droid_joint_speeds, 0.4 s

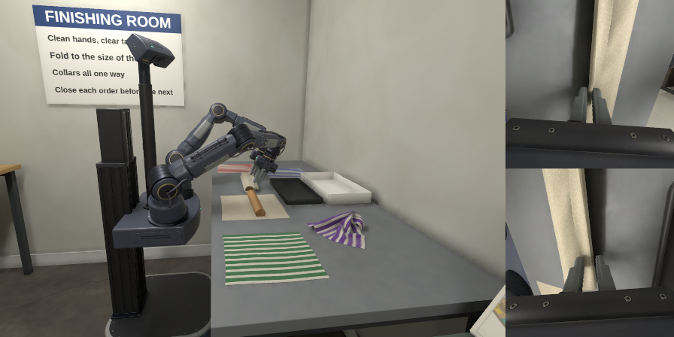R joints -18 66 32 53 -27 99 -40, 463 79 36, -43 0 -90, 90 0 -43, 17. L joints 1 39 3 76 -19 91 -80, 463 240 37, -42 0 -91, -91 -1 42, 7. Torso joints 368. Base. Camera 246 -1209 401, 14 96 -22, 99 -14 1

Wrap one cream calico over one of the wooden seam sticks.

[-0.01, 0.03, -0.02, -0.06, -0.02, 0.01, -0.03, 0.69, 0.00, 0.05, 0.00, -0.07, -0.01, 0.02, -0.02, 0.67, 0.000, 0.000, 0.000, 0.000]
